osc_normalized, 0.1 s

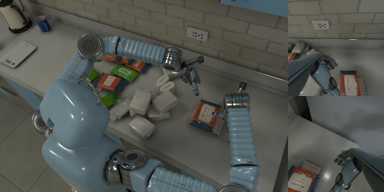R 403 -383 210, 23 68 -70, -6 -70 -71, 108, tips 16 23 126, 25 155 127, 6 155 127, -11 156 122, -28 154 105. L 511 -214 244, -29 -59 -75, -80 -29 53, 108, tips 16 -23 127, 25 -155 127, 6 -155 128, -11 -156 122, -27 -154 104. Camera -71 -398 1048, 44 37 -82, 50 -86 -11

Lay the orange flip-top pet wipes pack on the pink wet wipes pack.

done
